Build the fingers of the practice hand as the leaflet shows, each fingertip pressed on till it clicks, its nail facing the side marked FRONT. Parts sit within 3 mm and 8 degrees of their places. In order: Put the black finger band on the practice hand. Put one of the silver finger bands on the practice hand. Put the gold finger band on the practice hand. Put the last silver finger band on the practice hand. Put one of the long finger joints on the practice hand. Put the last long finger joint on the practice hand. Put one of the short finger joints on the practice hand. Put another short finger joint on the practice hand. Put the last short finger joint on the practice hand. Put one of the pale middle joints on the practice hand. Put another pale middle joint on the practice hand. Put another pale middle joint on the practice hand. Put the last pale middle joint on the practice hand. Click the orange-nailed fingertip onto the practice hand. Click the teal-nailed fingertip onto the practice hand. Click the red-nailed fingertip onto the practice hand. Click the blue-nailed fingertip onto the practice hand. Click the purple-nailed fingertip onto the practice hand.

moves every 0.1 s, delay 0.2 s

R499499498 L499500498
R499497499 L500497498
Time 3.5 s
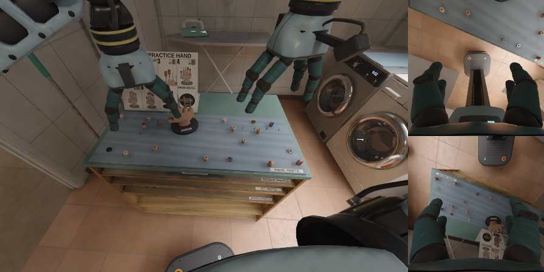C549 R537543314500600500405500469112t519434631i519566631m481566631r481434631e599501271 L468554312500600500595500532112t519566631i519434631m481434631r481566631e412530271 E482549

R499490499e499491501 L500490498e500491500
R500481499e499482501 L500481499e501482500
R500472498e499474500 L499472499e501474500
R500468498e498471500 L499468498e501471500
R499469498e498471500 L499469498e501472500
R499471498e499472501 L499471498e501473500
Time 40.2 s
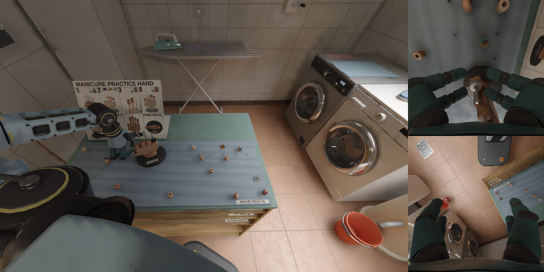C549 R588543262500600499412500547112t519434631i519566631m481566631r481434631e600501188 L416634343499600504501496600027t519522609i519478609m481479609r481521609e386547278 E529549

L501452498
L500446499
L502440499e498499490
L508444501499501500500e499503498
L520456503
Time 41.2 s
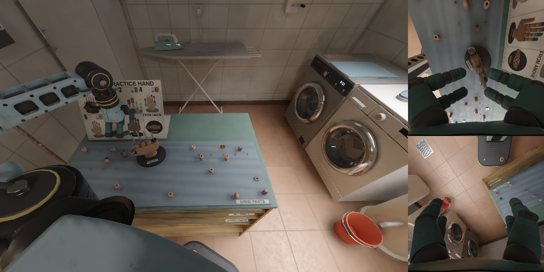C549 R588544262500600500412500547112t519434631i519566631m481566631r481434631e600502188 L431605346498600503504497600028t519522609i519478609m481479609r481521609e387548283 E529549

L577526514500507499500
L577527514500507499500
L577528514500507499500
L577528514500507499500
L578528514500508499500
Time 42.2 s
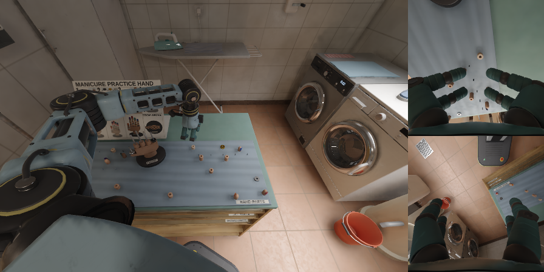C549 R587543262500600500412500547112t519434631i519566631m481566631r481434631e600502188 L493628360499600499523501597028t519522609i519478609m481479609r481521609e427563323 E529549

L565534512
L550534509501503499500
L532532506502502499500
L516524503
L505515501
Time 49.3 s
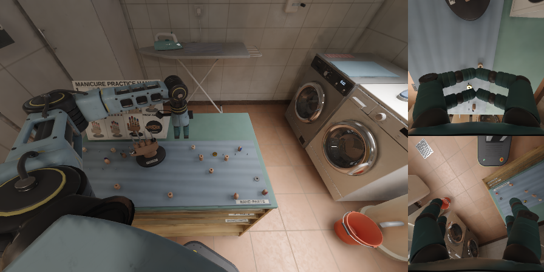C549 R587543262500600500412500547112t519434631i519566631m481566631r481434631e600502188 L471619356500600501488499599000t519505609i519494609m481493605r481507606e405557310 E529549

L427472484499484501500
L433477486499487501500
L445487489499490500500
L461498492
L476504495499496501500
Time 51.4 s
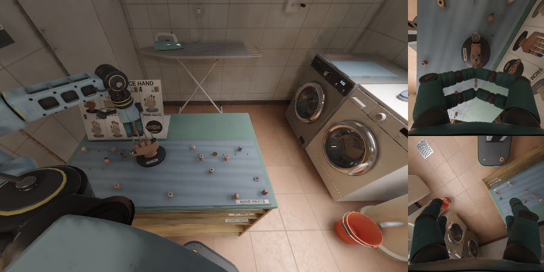C549 R588543262500600500412500547112t519434631i519566631m481566631r481434631e600502188 L434608348500600500461500592000t519505609i519494609m481493606r481507606e389548287 E529549

L502492499
L506486499t500500499i500502497m500497501r500503501
L518487499500501500500t500510500i500492500m500490503r500509503
L532494500t500515500i500485500m500486503r500514503
L548507500500502500500i500485500
L560519501500503500500t500509500i500490500r500508501
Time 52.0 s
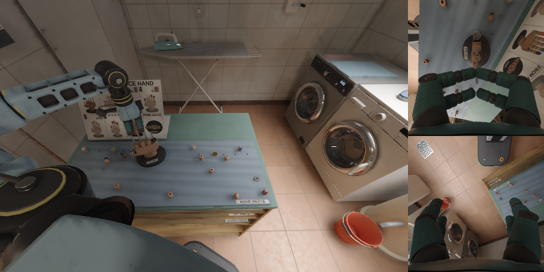C549 R588543262500600500412500547112t519434631i519566631m481566631r481434631e600502188 L437605348500600500461500592003t519510609i519491609m481488607r481512607e390548290 E529549

L567528501500504500500
L571532501500505499500m500498500e536518546
L572534500500506499500e540519543
L572534500501506499500
L572534500501506499500
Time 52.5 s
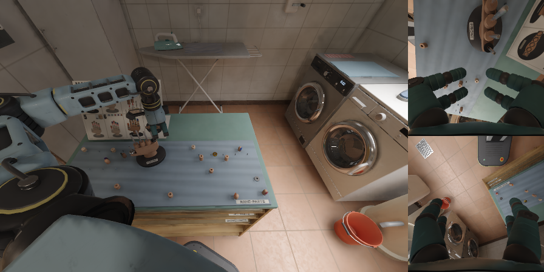C549 R588543262500600500412500547112t519434631i519566631m481566631r481434631e600502188 L462614350500600499466501594027t519522609i519478609m481478609r481522609e402555307 E529549

L571535500501506499500
L571535501501505499500
L569537501501505499500
L563538501501504499500
L553539500
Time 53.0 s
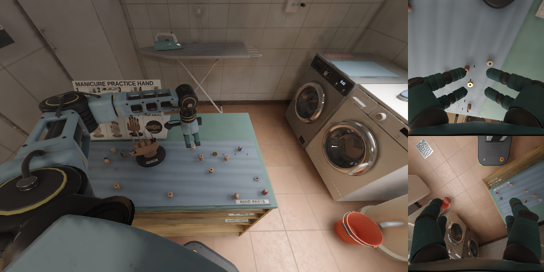C549 R587543262500600500412500547112t519434631i519566631m481566631r481434631e600502188 L491629351500600499474501596028t519522609i519478609m481478609r481522609e424565321 E529549

L536536499501502499500
L520530499
L507519499
L502510500
L499503500
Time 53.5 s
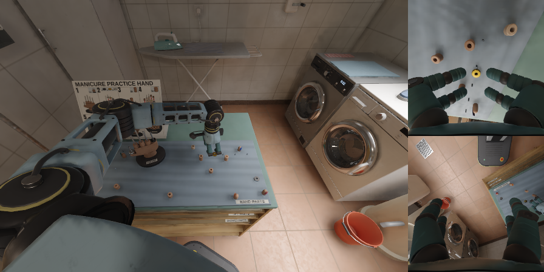C549 R587543262500600500412500547112t519434631i519566631m481566631r481434631e600502187 L508643351500600499477501597028t519522609i519478609m481478609r481522609e439572324 E529549

L499501500501500500500
hold
hold
hold
hold
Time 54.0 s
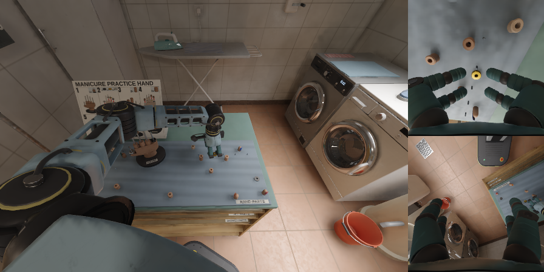C549 R587543262500600500412500547112t519434631i519566631m481566631r481434631e600502188 L509645351500600500477500597028t519522609i519478609m481478609r481522609e439572324 E529549

hold
L499499500
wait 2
L498507499
L497515499
L497521499
L498522500
L499519500
L499515499
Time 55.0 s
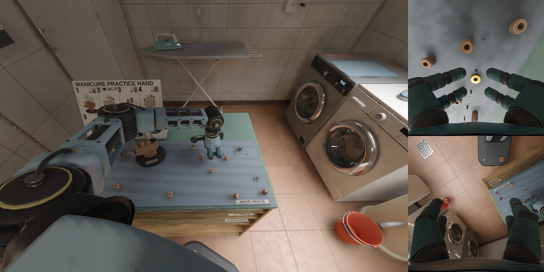C549 R587543262500600500412500547112t519434631i519566631m481566631r481434631e600502188 L508650352500600500477500597028t519522609i519478609m481478609r481522609e440574323 E529549

L499511499
L499508499
hold
hold
hold
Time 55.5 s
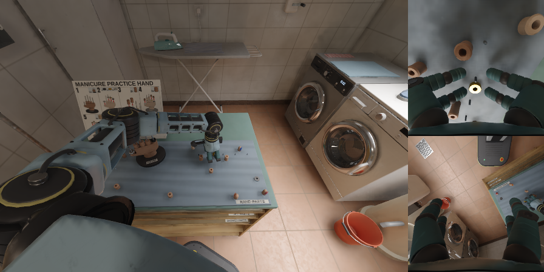C549 R587543262500600500412500547112t519434631i519566631m481566631r481434631e600502188 L508655352500600500477500597028t519522609i519478609m481478609r481522609e441576323 E529549

hold
Lt500495500i500505500m500505500r500495500
hold
L500499499t500495500i500505500r500495500
Lt500495500i500505500m500505500r500495500
Lt500495500i500505500m500505500r500495500
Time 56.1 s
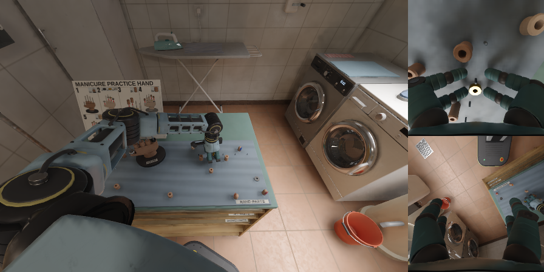C549 R587543262500600500412500547112t519434631i519566631m481566631r481434631e600502188 L508656352500600500477500597020t519518609i519482609m481482609r481518609e441577323 E529549

Lt500495500i500505500m500505500r500495500
L500500500t500495500i500505500m500499500r500501500
Lt500495500i500505500r500501500
Lt500495500i500505500
Lt500495500i500505500
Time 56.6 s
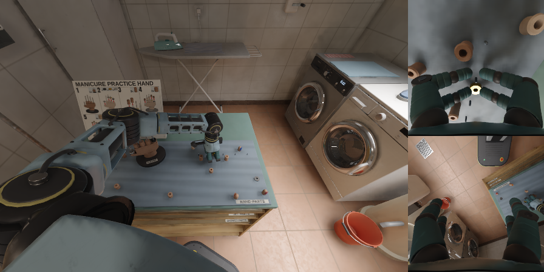C549 R587543262500600500412500547112t519434631i519566631m481566631r481434631e600502188 L508655352500600500477500597006t519511609i519489609m481485609r481514609e441577323 E529549

Lt500496500i500505500
Lt500500499i500501499m500502500r500498499
Lt500499498i500503497m500504499r500496498
hold
Lt500498498i500503497m500504498r500495498
Lt500497498i500504497m500505498r500495498
hold
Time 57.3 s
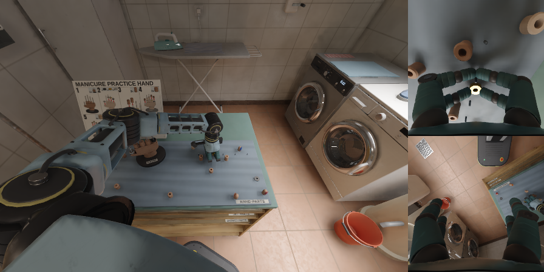C549 R587543262500600500412500547112t519434631i519566631m481566631r481434631e600502188 L508655352500600500477500597000t519506608i519494608m481485608r481513608e441577323 E529549

Li500505497m500506497r500494497
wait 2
L499497499
L499492499t500497498
L499485499
L499477499
L497467499
L493459499e488481504
L479453499499499500500
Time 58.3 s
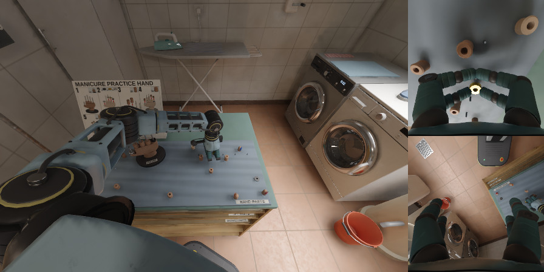C549 R587543262500600500412500547112t519434631i519566631m481566631r481434631e600502187 L508650352500600500477500597000t519506608i519494608m481485609r481513609e439574323 E529549

L463451498499498500500
L448453498499497500500
L438456497499496500500
L433458497499495500500r500494496
L431459496499495501500
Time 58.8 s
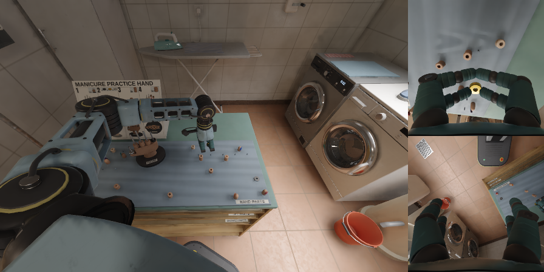C549 R587543262500600500412500547112t519434631i519566631m481566631r481434631e600502187 L496632351501600500475500597000t519506608i519494608m481485609r481513609e423564321 E529549

L431460497499495501500
L430461496499495501500
L430461496499494501500
L430462496500494501500
L430465496500495501500
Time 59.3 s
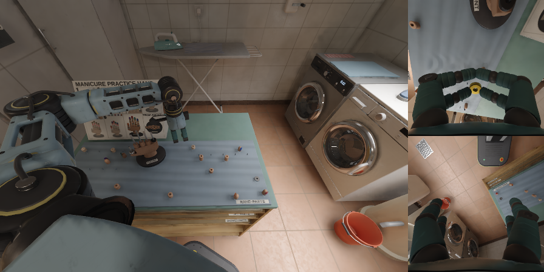C549 R588543262500600500412500547112t519434631i519566631m481566631r481434631e600502188 L468616350501600500468500595000t519506608i519494608m481485609r481513609e401555307 E529549

L432471497499496501500
L439483497499497501500
L448495497
L463508498500498501500
L478514498
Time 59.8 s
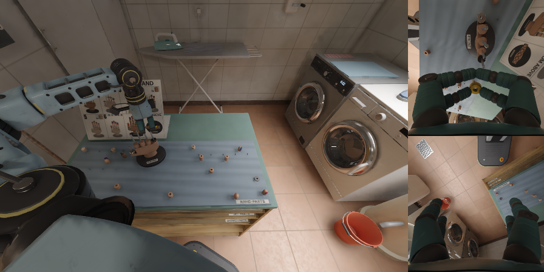C549 R588543262500600500412500547112t519434631i519566631m481566631r481434631e600502188 L442604349501600500462500593000t519506608i519494608m481485609r481513609e390549290 E529549

L489513499
hold
hold
hold
L500499498
